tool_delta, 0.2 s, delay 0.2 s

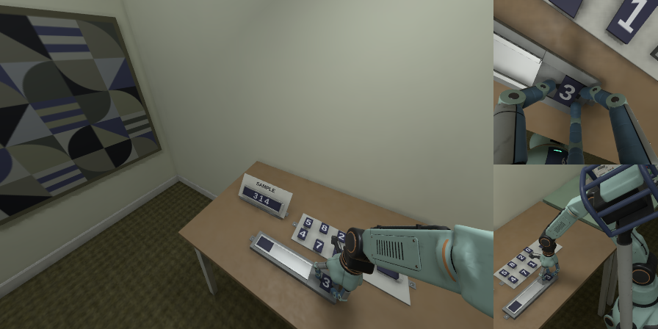R 285 644 212, -3 100 1, 83 3 -55, 36, tips 0 -44 147, 15 9 147, -15 9 147. Base. Camera 676, 0 59 81, 100 0 0

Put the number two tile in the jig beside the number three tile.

R501479501500500500499t500500500i500500500m500500500
